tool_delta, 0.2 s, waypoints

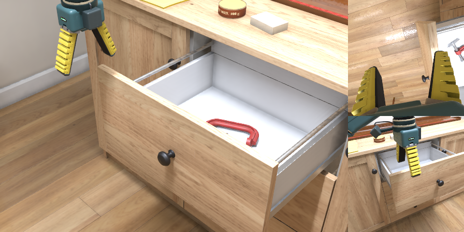R -183 479 851, 0 100 0, 71 0 71, 89. Camera 734, 0 59 81, 100 0 0

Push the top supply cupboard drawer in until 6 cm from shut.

R494499504494500500460
